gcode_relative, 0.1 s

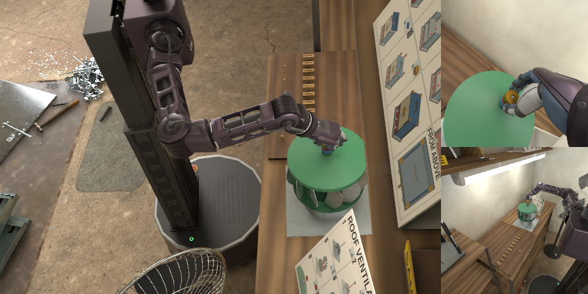R 480 -441 270, 0 15 -99, 100 -5 0, 29, tips 14 18 104, 20 59 105, 5 60 105, -8 34 52, -17 33 47. Base. Camera 379 -1284 1356, -13 62 -77, 98 -2 -18

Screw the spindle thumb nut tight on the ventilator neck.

G91 G1 X0.1 Y0.5 Z0.0 A-2.9 B-0.7 C11.0 S25.2
M100 (thumb) -1.0 3.1 -0.5
M100 (index) -0.5 -0.9 -0.5
M100 (middle) 0.0 -2.0 -0.6
M100 (ring) -0.5 0.0 0.9
M100 (little) 0.2 -0.3 1.3
